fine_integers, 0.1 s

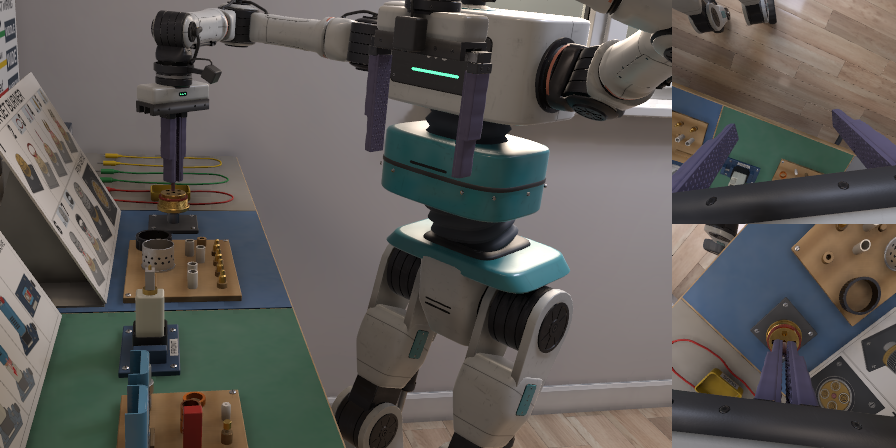R 411 -369 950, 0 0 -100, 99 16 0, 6. L 439 221 1125, 0 0 -100, 0 100 0, 128. Base. Camera 1123 788 1323, -67 -68 -32, -73 68 8
41082,-36933,94965,-20392,-23894,-7,559,43891,22090,112463,33,-31416,8,12800,0,0,0

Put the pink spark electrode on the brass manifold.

41083,-36934,94501,-20393,-23893,-15,0,43912,22083,112459,32,-31414,9,12800,1,3,0
